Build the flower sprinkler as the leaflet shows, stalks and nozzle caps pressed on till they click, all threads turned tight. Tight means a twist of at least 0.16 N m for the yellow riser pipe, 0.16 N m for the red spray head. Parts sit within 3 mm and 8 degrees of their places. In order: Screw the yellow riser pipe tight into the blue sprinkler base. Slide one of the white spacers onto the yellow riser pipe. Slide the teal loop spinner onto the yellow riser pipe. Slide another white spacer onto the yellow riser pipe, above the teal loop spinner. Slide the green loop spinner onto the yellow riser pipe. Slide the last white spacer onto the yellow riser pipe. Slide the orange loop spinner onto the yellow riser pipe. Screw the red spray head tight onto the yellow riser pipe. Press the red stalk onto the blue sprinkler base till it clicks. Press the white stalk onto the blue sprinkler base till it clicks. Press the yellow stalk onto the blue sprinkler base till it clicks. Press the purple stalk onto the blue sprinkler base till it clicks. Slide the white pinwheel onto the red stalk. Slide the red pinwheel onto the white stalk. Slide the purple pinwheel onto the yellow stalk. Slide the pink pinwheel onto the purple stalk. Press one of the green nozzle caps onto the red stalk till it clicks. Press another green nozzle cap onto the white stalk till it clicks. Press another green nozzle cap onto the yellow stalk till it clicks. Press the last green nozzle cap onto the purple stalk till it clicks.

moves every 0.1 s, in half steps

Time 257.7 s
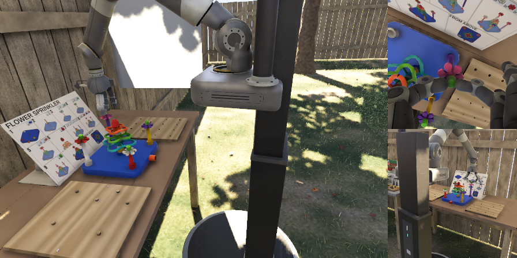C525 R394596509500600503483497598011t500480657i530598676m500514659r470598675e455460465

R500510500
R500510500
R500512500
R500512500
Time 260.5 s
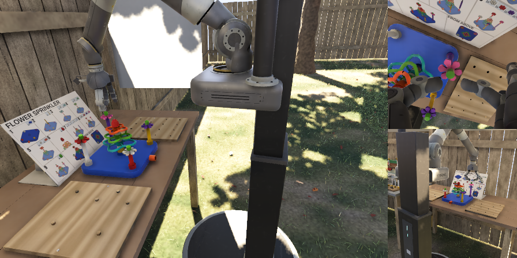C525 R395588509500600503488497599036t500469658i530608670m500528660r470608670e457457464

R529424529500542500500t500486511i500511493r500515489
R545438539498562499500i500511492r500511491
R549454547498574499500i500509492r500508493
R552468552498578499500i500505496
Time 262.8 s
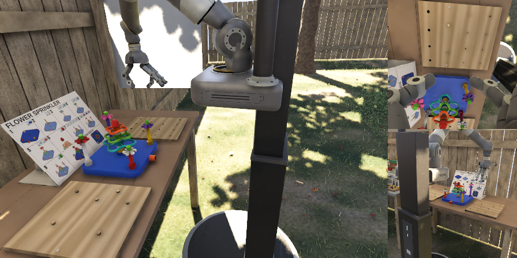C525 R431575544500600500598500482061t500457668i530623659m500541671r470624657e460454465

done
